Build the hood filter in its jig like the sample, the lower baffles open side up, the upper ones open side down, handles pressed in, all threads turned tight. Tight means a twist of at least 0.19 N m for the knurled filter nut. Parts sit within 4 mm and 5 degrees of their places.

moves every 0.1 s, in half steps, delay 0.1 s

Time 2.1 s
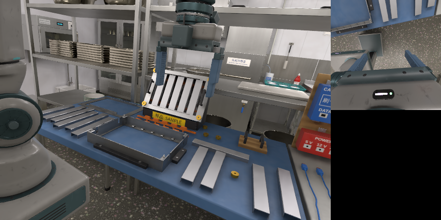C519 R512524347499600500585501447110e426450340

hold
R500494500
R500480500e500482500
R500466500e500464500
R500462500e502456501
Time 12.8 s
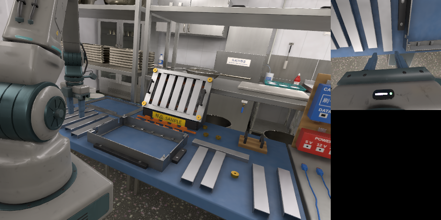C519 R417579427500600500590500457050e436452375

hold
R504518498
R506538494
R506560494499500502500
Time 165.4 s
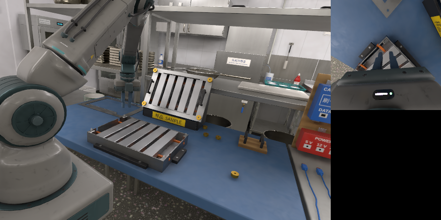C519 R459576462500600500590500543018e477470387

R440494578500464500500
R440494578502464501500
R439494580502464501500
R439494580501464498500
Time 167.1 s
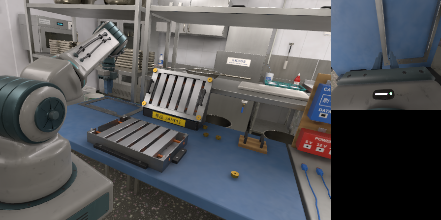C519 R427573503500600501545500589018e453502419

R476578514
R474590517e477568523
R481588512
R490578506
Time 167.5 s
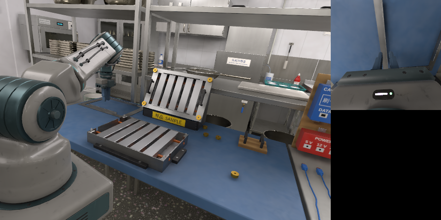C519 R423588506500600500544500590018e448513423

R497554501
R500532500
R502514501
hold
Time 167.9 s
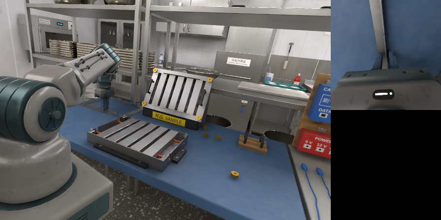C519 R421601506500600500544500590018e446520425

hold
R501500498500500500481
hold
hold
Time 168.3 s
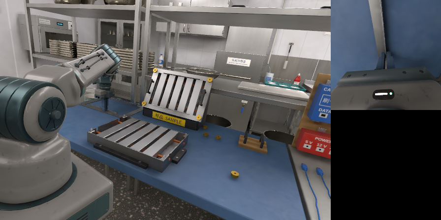C519 R421601506500600500544500590002e447521425

R500498500
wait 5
R500496500
hold
hold
hold
R500474500
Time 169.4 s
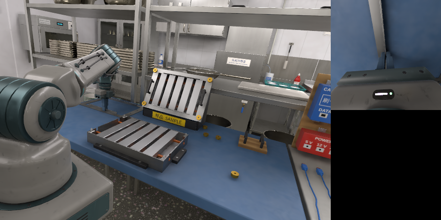C519 R421601506500600500544500590003e446521425

R501444498
R497414494
R492402482
R477422452
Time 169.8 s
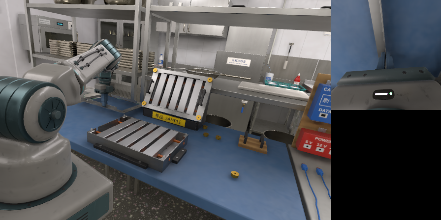C519 R421591506500600499544501590003e447515424

R465454419e540406461
R457480400
R456494397
R457498396
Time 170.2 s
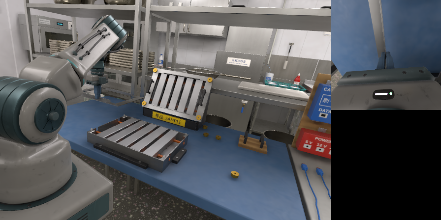C519 R415580491500600500545500589003e453495416

R463498394
R478498392
R496500389e518440450
R519500393
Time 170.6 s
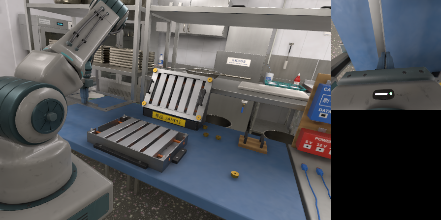C519 R407580467500600500545500589003e455480406

R543500400
R565500410
R580500424501500498500
R590500435
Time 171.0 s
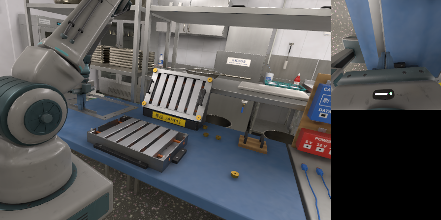C519 R416580446500600500545500590003e462468393

R596500440e543468435
R599500442e541472434
R598500444503500499500e535474433
R596500443504500498500e529476431
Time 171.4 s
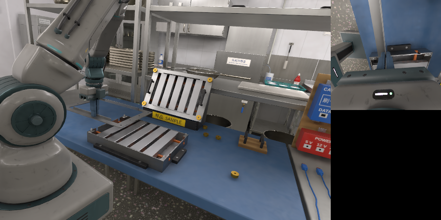C519 R436581432500600500544500590003e471461379

R597500441
R597500441
R598500444
R598500444
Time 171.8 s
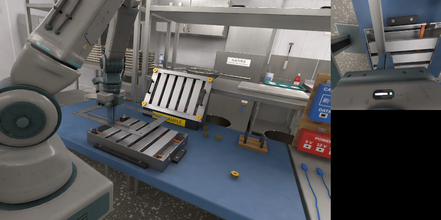C519 R457581419500600501544499590003e478457364

R597500441
R597500441502502497500
R594500444
R582500451
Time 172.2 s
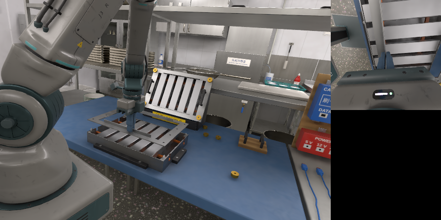C519 R478581407500600501544499590003e483455350

R570500460e519504456
R549500473e515504467
R529498482
R514498492
